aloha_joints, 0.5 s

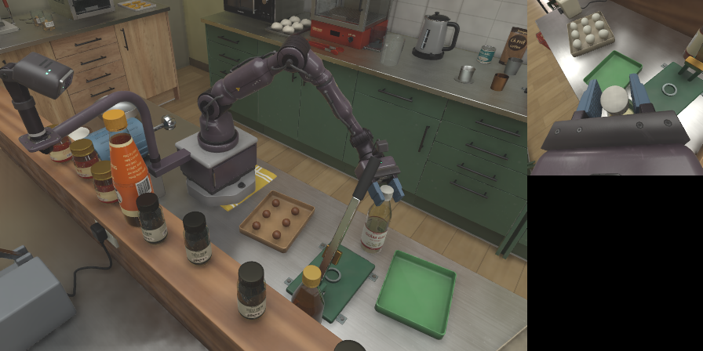R joints -16 47 13 98 -110 60 140, 532 108 205, 80 -46 -38, -50 -87 0, 44. Camera 782 -612 832, -54 56 -63, 72 69 1
[-0.286, 0.823, 0.233, 1.719, -1.914, 1.047, 2.448, 0.46]

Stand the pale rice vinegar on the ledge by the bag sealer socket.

[-0.282, 0.790, 0.237, 1.724, -1.893, 1.040, 2.418, 0.24]
